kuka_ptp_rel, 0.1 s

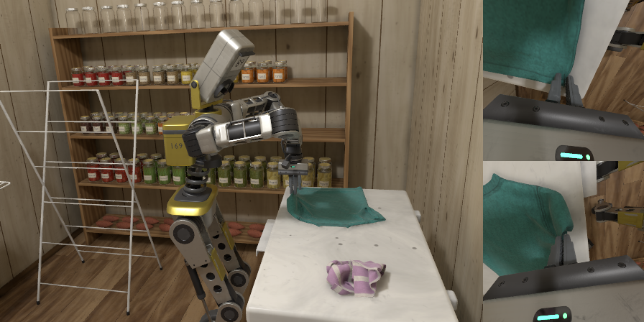R joints 105 13 -115 107 -81 65 4, 359 -9 933, 0 0 -100, -100 9 0, 4. L joints 97 53 -125 120 -106 61 -24, 372 216 864, 9 -1 -100, -99 9 -9, 11. Torso joints 438. Base. Camera 388 -1528 1535, -14 94 -30, 99 13 -4

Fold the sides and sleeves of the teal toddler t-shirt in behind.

R: GRIP(5.0)
L: PTP_REL {A1 -0.02, A2 -0.23, A3 0.04, A4 -0.33, A5 0.30, A6 0.11, A7 -0.24}
L: GRIP(7.6)
